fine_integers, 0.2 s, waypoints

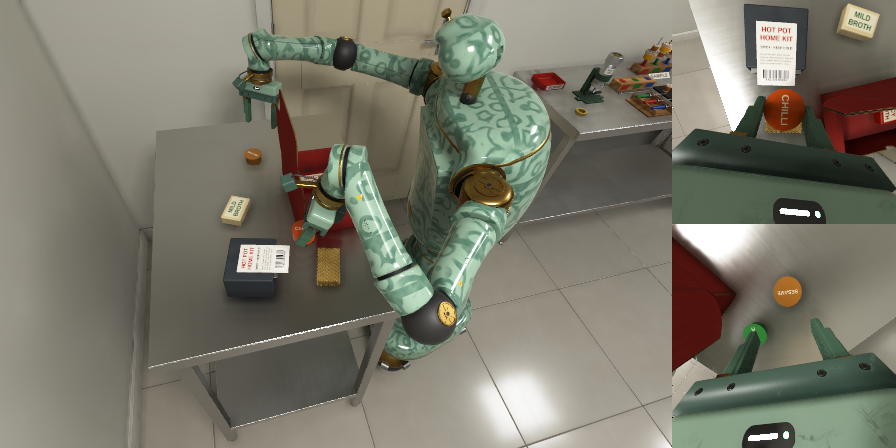R 623 -164 121, 4 16 -99, 94 -33 -1, 72. L 474 287 171, 36 -6 -93, -17 -98 0, 51. Base. Camera 456 797 809, -6 -64 -77, -100 1 7
62322,-16405,12104,-24726,-17473,-1940,7175,47399,28724,17144,30476,-2687,5730,5072,0,0,0

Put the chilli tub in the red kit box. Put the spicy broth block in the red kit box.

64640,-14001,10440,-24129,-18376,-2119,7175,43018,23718,14791,29959,-5036,5439,4807,-1,9,3
